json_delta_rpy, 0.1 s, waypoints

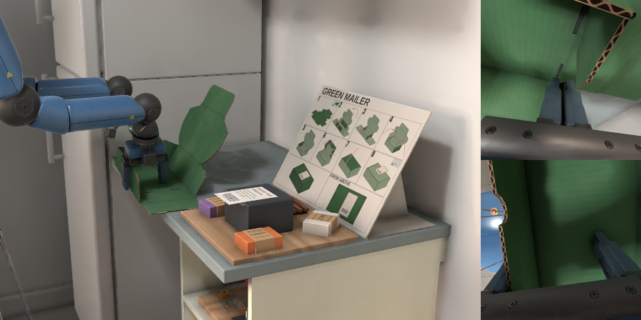R 497 -45 858, 3 33 -94, 100 1 4, 89. L 579 111 883, 44 0 -90, -2 100 -1, 8. Base. Camera 60 -1571 1350, 41 87 -27, 90 -43 0

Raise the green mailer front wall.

{"right": {"position": {"x": -5.0, "y": 0.7, "z": -13.2}, "rotation": {"roll": 0.1, "pitch": 3.0, "yaw": 1.2}}, "left": {"position": {"x": 22.1, "y": 2.9, "z": 8.5}, "rotation": {"roll": 0.0, "pitch": -2.1, "yaw": -2.0}, "grip": 0.19}, "base": {"forward": 0.2, "left": -0.6, "turn_left": 0.0}}
